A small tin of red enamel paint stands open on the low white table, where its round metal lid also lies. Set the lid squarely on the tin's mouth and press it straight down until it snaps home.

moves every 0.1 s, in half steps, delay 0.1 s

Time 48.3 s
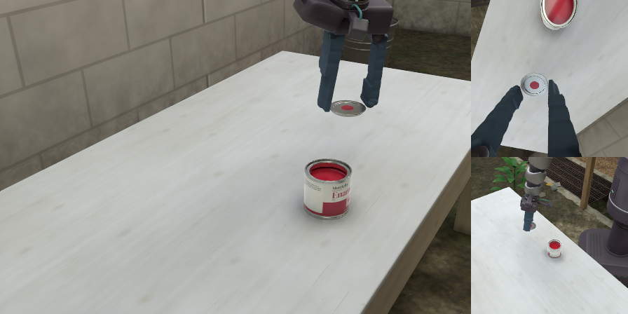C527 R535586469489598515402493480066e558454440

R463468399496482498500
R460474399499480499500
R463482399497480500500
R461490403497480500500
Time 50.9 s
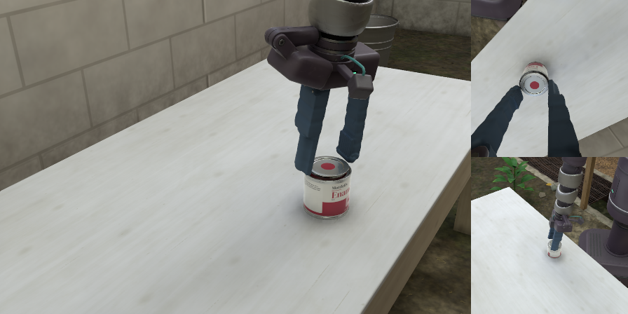C527 R522595430486598511411492455066e539458416

hold
hold
R501498499501500499512
hold
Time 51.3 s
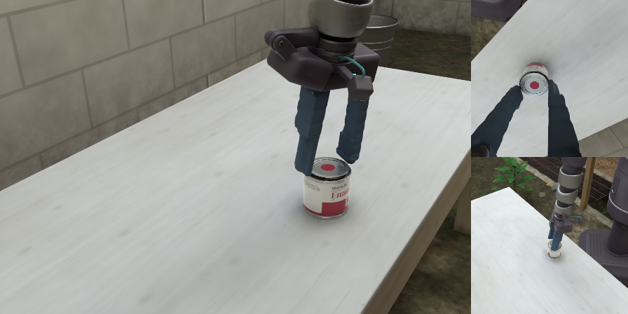C527 R522595430487598511411493455067e539458415

hold
R500498500
hold
R499494499
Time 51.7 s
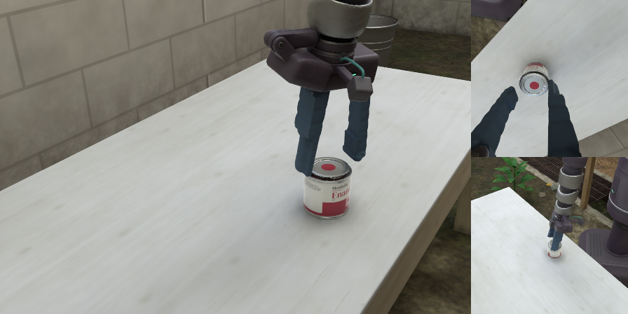C527 R522595430487598511411493455079e539458415

R500486500
R508478506
R520478514
R530486519
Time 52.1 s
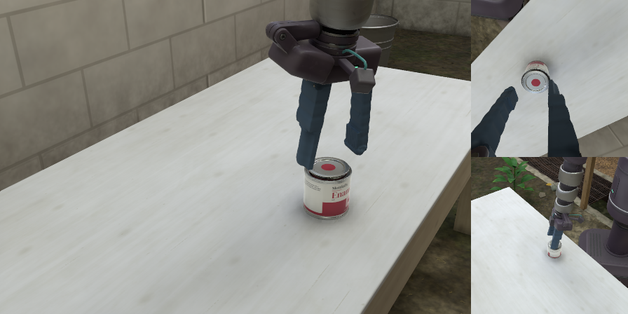C527 R524592432487598511411493455079e541455416

R533496522
R526506517
R514514509
R503518503
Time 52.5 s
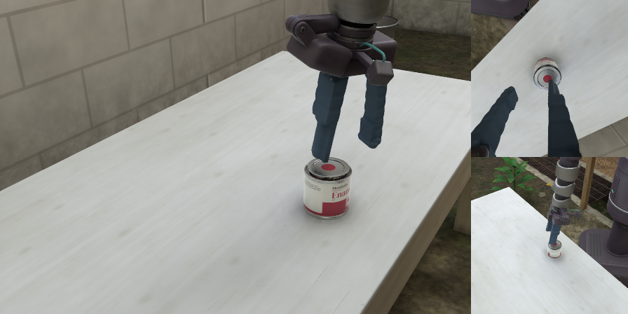C527 R529592435487598511411493455079e545455421

R500516500
R500514500
R500518500
R500524500
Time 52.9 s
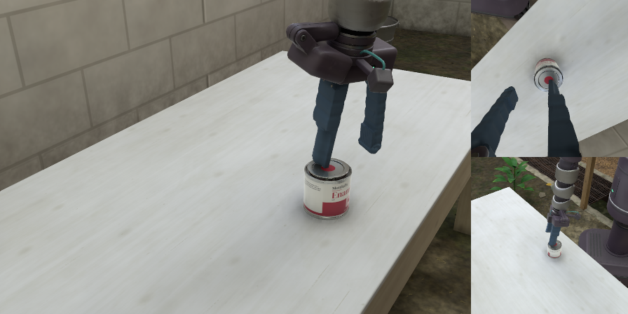C527 R529595435487599511411493455079e545458422

R500528500
R500530500
hold
hold
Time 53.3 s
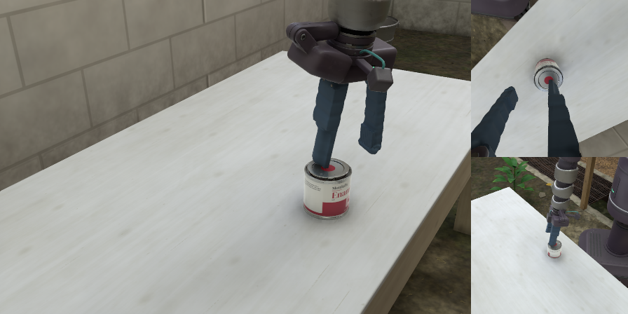C527 R529595435487599510411493455079e546458423

R500520500
R500508500
R499490499
R499468496
R495442491501500501500
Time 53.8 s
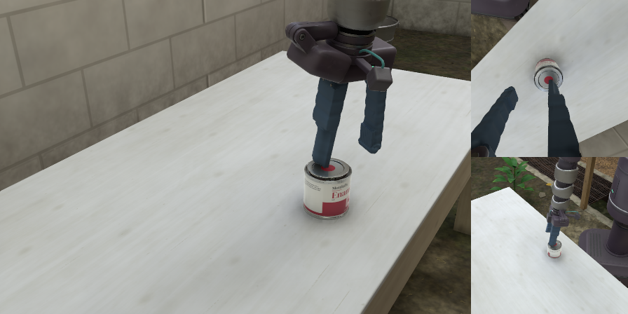C527 R529594435487599510411493455079e545457422

R489430485
R484430479499500501500
R486440475
R485454481
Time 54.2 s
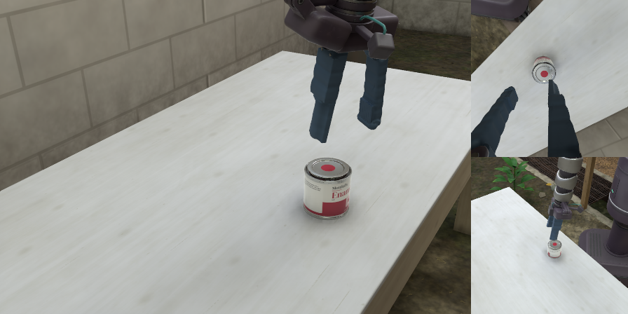C527 R527580432486598511411492455079e546442416

R488470487
hold
hold
hold
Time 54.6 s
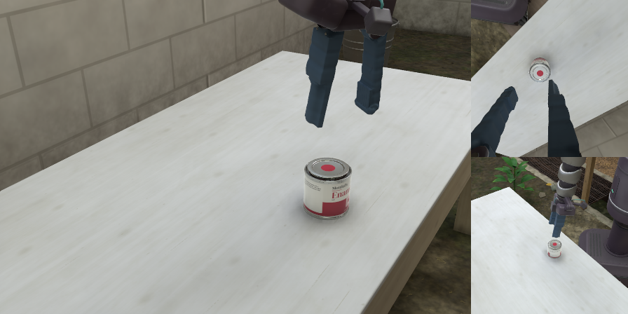C527 R525575430486598511411492455079e546439414

hold
hold
hold
hold
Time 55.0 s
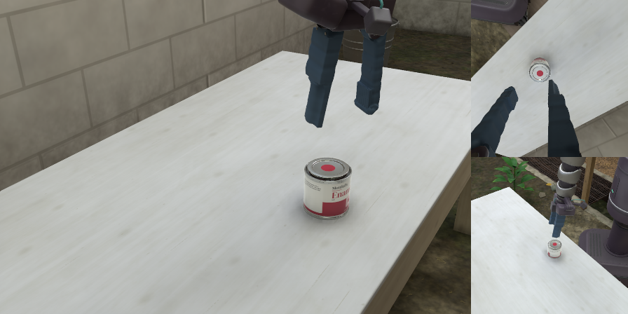C527 R525575430486598510411492455079e546439414

hold
hold
hold
hold
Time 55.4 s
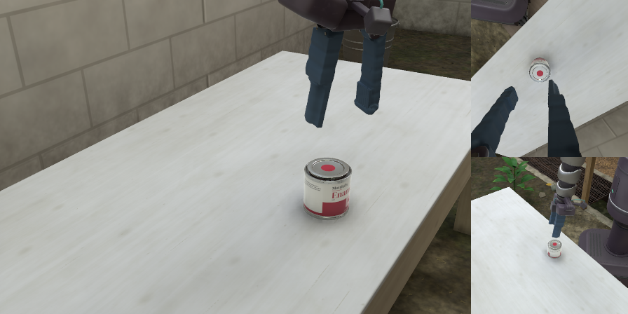C527 R525575430486598510411492455079e546439414

done
